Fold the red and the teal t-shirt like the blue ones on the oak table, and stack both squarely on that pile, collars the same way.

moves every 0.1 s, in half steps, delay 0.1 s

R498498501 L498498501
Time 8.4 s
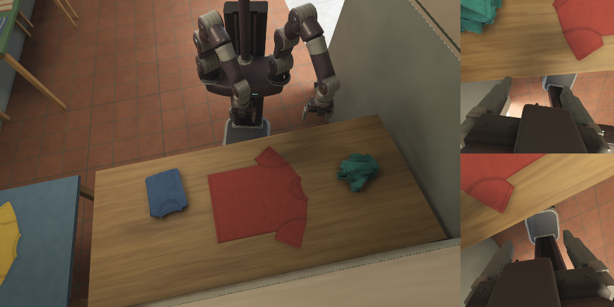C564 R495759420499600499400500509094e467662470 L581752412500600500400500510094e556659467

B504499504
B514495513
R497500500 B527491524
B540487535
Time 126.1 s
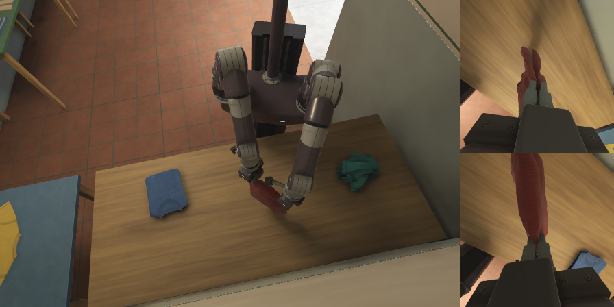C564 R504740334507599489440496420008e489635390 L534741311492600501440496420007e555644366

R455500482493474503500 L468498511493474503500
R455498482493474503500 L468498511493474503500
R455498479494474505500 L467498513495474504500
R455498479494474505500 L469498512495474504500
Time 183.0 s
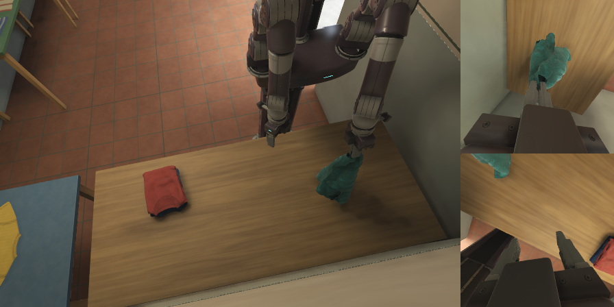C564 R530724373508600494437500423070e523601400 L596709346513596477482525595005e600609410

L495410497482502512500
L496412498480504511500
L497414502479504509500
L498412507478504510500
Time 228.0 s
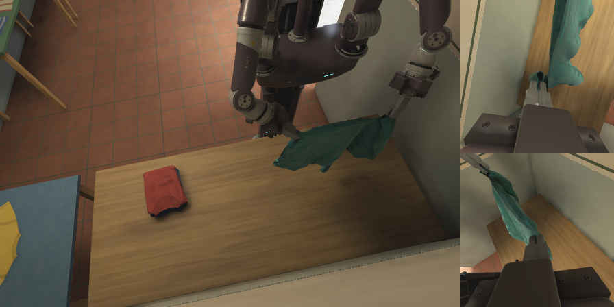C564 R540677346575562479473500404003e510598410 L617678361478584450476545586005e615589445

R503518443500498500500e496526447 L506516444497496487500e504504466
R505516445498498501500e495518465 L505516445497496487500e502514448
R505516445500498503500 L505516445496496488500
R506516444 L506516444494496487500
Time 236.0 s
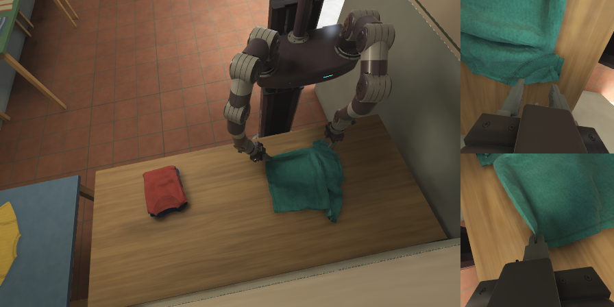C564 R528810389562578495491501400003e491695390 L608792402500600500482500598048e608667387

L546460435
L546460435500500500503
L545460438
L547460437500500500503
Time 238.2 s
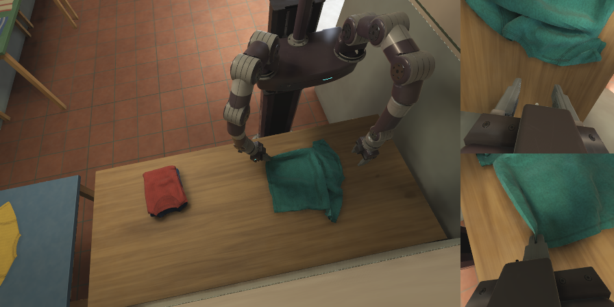C564 R528810389562579495491501400003e491695389 L629774371500600500482500598059e626649389

Re502502499 Le498502501
hold
hold
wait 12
L492512481497486505500
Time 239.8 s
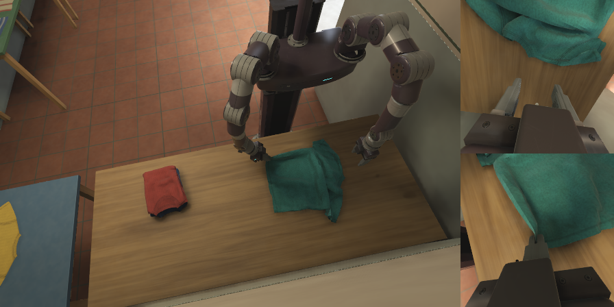C564 R528810388562578495491501400003e491695389 L629774371500600500482500598059e626649389

L482528458493472508497
L478532451492470509500
L480532449492470509500
L480530449492468509500
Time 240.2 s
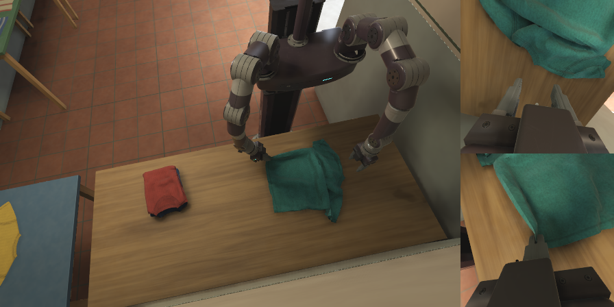C564 R528810388562578495491501400003e491695389 L626780364496600496466502594056e625655388

L480530452492468509495
L481530451492468509500
L480530449490468510500
L480530449490468510500
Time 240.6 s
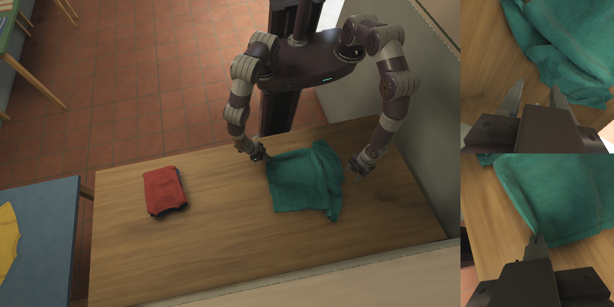C564 R528810388562578495491501400003e491695389 L622786355492599491447503585051e623665386

L481530451492468509497
L483532450492468509500
L483530450491468507500
L481530451491468507500
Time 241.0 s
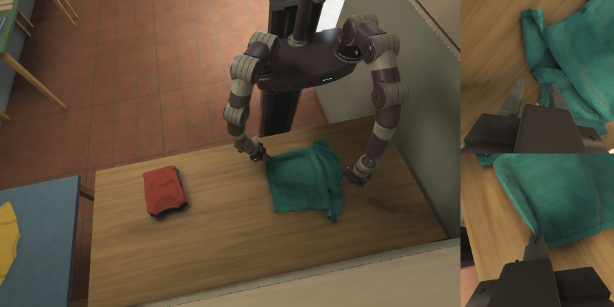C564 R528810388562578495491501400003e491695389 L617793343488598483427503569048e621676384

L481530451492468509495
L483530450492468509500
L484532454492470509500
L490536472494482505500
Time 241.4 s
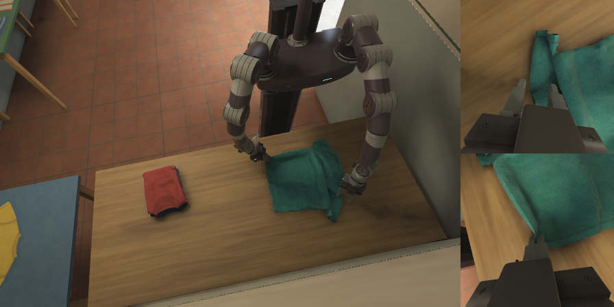C564 R528810388562578495491501400003e491695389 L613802331488596474411501546043e618688384

L498538491
L500540500
L501538502
L501522502
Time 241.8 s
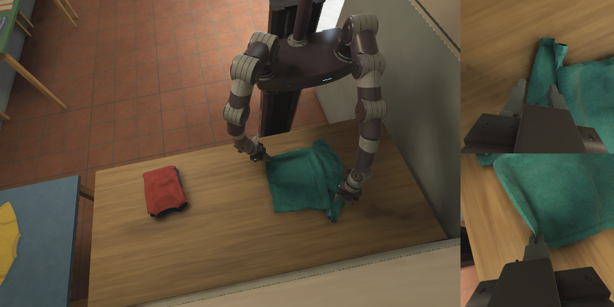C564 R528810388562578495491501400003e491695389 L611810327488595471408500539043e616701387

L501506502
hold
hold
hold
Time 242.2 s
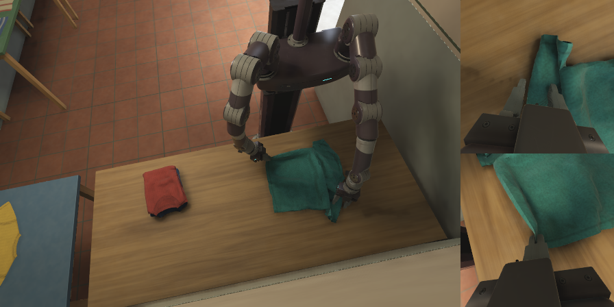C564 R528810388562578495491501400003e491695389 L611814327488595470408500539043e616706389

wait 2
L501504504e500518510
L498510504e498528514
L497512505e497528512
L498510504e498524514
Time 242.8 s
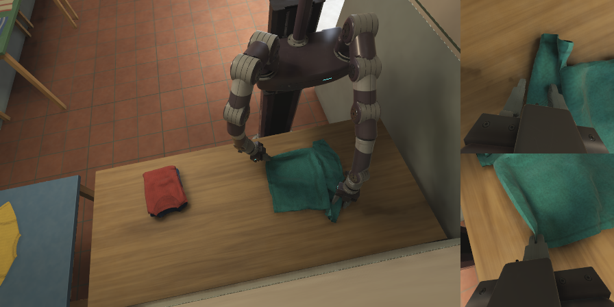C564 R528810388562578495491501400003e491695389 L611815327488595470408500539043e616709391

hold
hold
L501498504
hold
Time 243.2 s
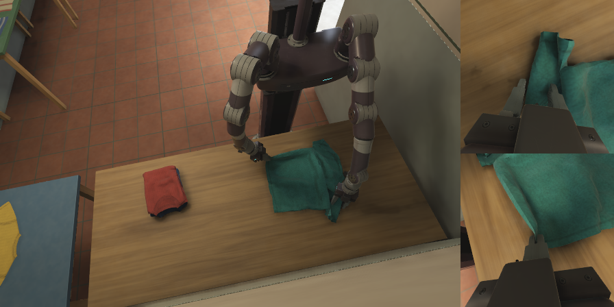C564 R528810388562578495491501400003e491695389 L611817327488595470408500539043e616712392

hold
L500498503
hold
hold
hold
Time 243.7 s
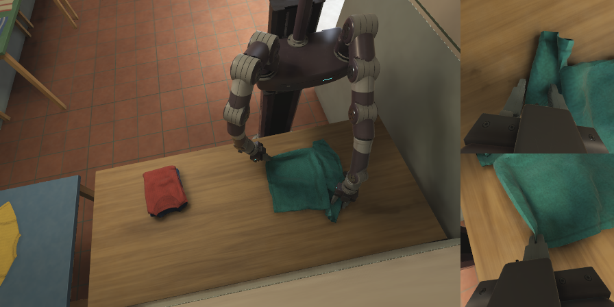C564 R528810388562578495491501400003e491695389 L611817327488595470408500539043e616712393

L502496503500500500491
hold
hold
hold
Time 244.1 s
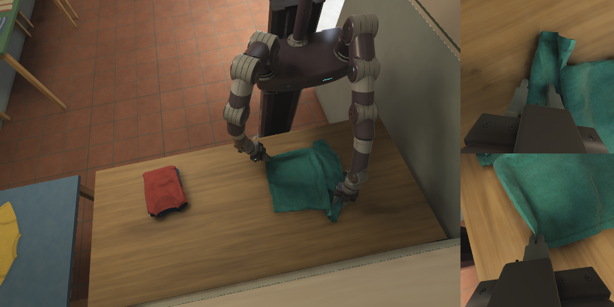C564 R528810388562578495491501400003e491695389 L611817327488595470408500539034e616711392

L501498502500500500492
hold
hold
hold
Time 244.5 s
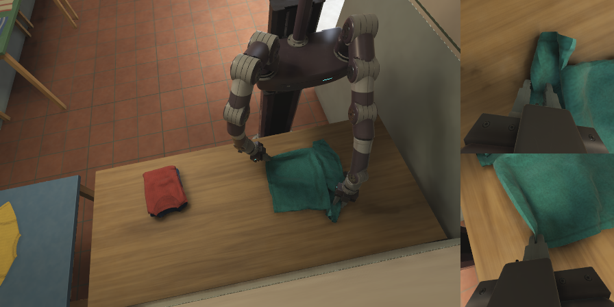C564 R528810388562578495491501400003e491695389 L611817327488595470408500539026e616712393

L502498503498500501493
hold
L504496502500500500500
hold
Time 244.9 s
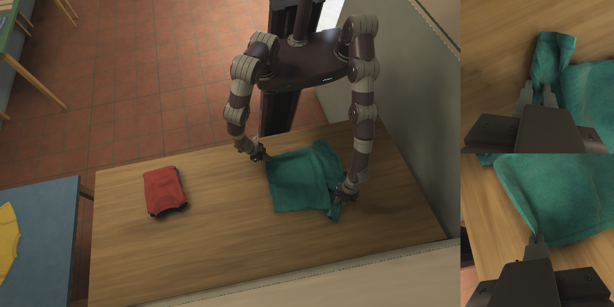C564 R528810388562578495491501400003e491695389 L611817327487595470408500539019e616712393

hold
L500498503
hold
hold
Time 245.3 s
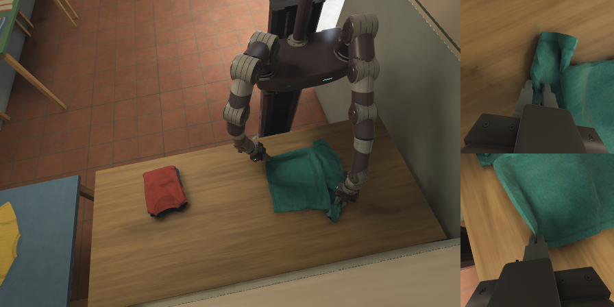C564 R528810388562578495491501400003e491695389 L611817327487595470408500539019e616712393

hold
L501498504
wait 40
L502498503500500500492
Le499510506
hold
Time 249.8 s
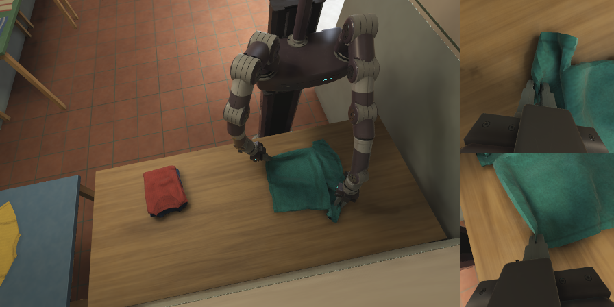C564 R528810388562578495491501400003e491695389 L612817327488595470408500539012e616713393

L501496502
hold
L499500506
hold
hold
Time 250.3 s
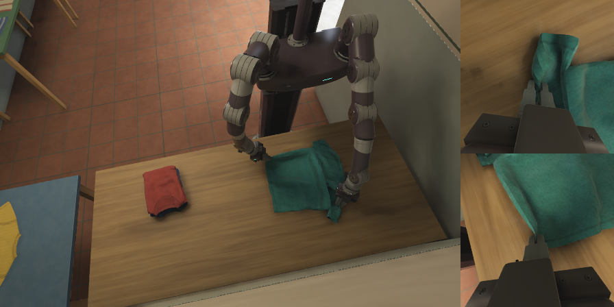C564 R528810389562578495491501400003e491695389 L612816326488595470408500539012e616713393

hold
L512494506500500500494
L524490504500500500494
L530486499
L528486500
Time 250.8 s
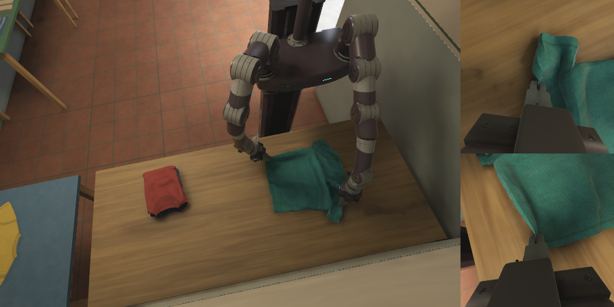C564 R528810389562578495491501400003e491695389 L615815326488595470408500539004e618711392

L528484500
L530486502
L529490505500494500500
L532492508500488500500
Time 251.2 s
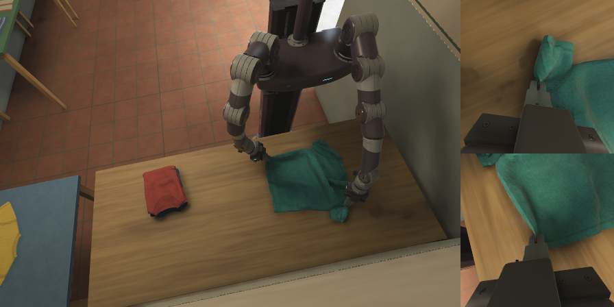C564 R528810389562578495491501400003e491695389 L621813326488595470408500538004e621709391

L532492508500486500500
L532492508500484500500
L532492511500484500500
L532494511500486500500
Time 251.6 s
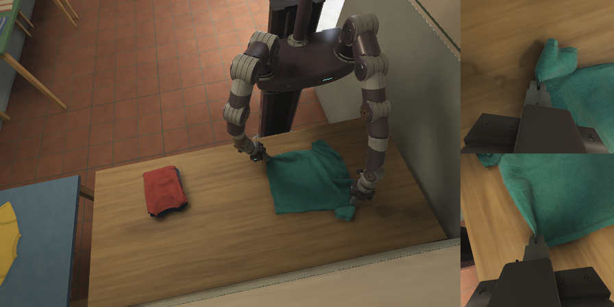C564 R528810389562578495491501400003e491695389 L628812327491595469404500528004e625705390

L532494508500486500500
L532492508500484500500
L532492508500484500500
L529494510502486499500
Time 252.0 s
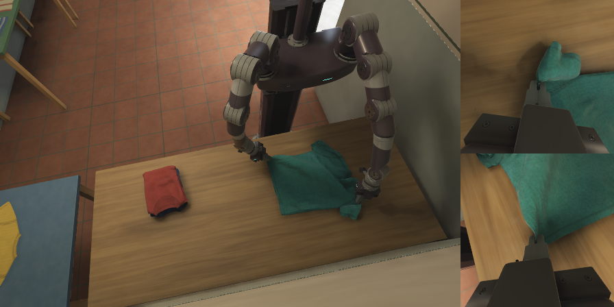C564 R528810389562578495491500400003e491695389 L635811328494595468401500516004e628703390

L516496507
L507496502499498498500
hold
hold
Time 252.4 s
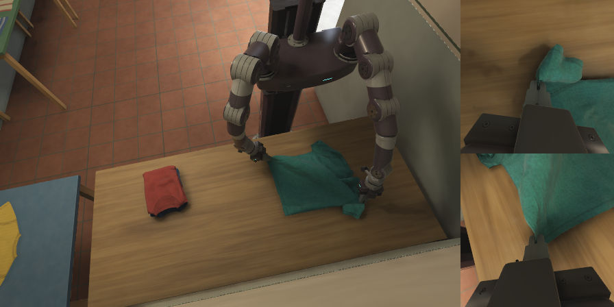C564 R528810389562578495491500400003e491695389 L638810329496595468401500512004e630701390

hold
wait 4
R496504508 L504504505
R494508515500500500532 L509510505500500500531
R494506515 L511508504
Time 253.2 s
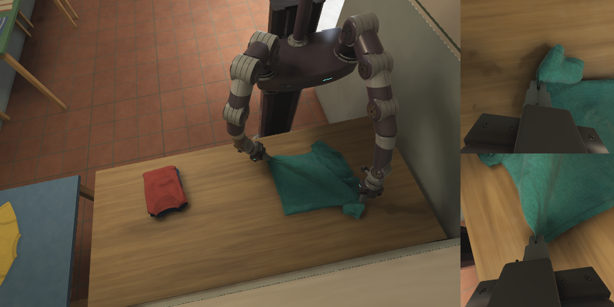C564 R528811390562578495491501400003e490696389 L638811329496595468401500512006e630702390

R493500511500500500526 L509500505498500501516
R488488504 L506486508
R483476501 L506470508
R482474499 L505464509
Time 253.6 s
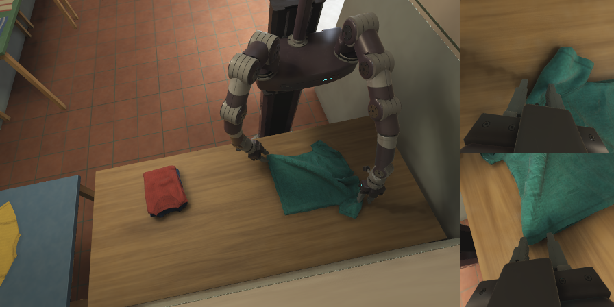C564 R525809391562578495491500400036e487696391 L640810330496595468401500512036e631702391

R480474498500500500503 L505464509
R482472497 L506466511
R482472497 L506466511500500500503
R483474498 L506466511
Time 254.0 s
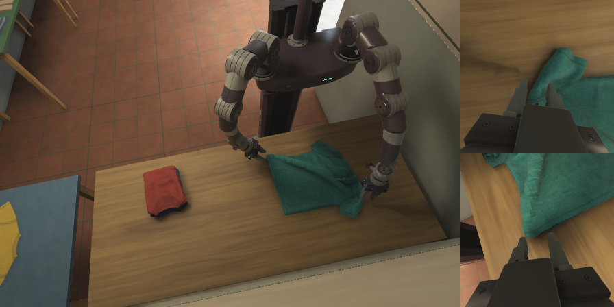C564 R521804390562578495491500400039e483690390 L642803331496595468401500512036e633692389

R482472497 L506466513502502499504
R486464488 L503462526505512496500
R491456482500498500504 L500458541508524494500
R491452479 L499458550509528493500
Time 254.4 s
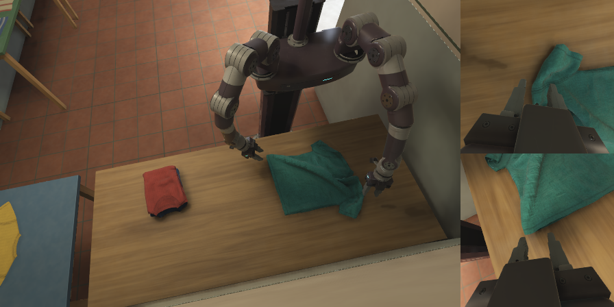C564 R517797388562578495491500400039e480683390 L642795335496595470402502518042e634683389

R491452479500500500506 L500458551511530491503
R492452478 L500458551511530491500
R491452476 L500458551511530491500
R491452476 L501460553511530491500
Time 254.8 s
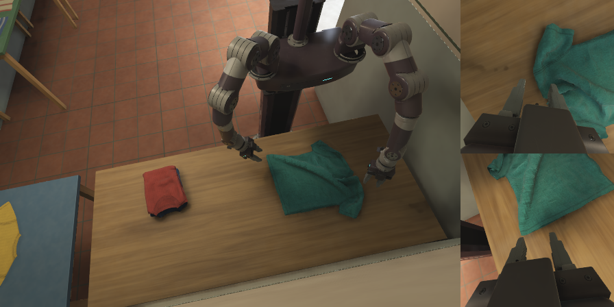C564 R515786383561579495491500400045e480673387 L642786346497597477408506540045e635669390

R492452478500500497503 L501458553511530491504
R491454479 L500458551511530491500
R491454479 L502458550511530491500
R491452476 L503458552511530491500
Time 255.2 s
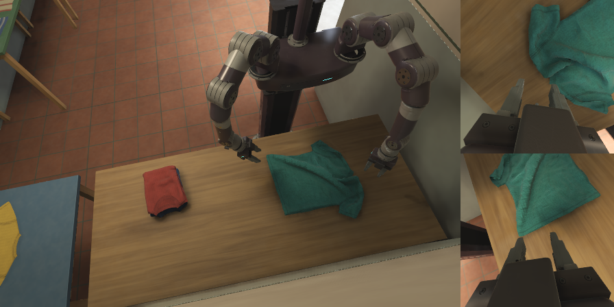C564 R512776377562578495491501400048e480663386 L643777356499599485421508560049e635657392

R492454478 L503462546509526493500
R496472488 L503476529506516495500
R500490497500500500503
hold
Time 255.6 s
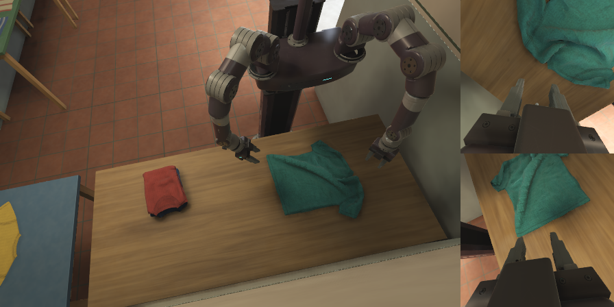C564 R511768374562578495491501400048e481655385 L643770363502599490431509572049e634647394

hold
R500500503
hold
hold
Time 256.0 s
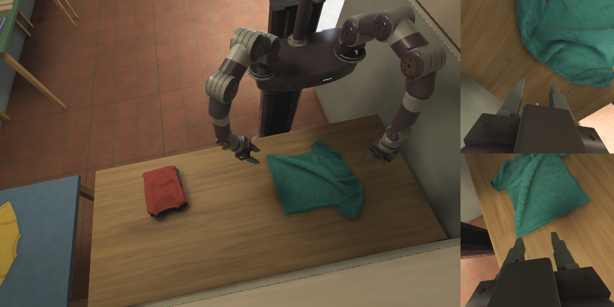C564 R511768373562578495491501400051e481655385 L643770363502600490431508572049e634647394

hold
hold
B499500504
B496501515
L501498504 B491502531
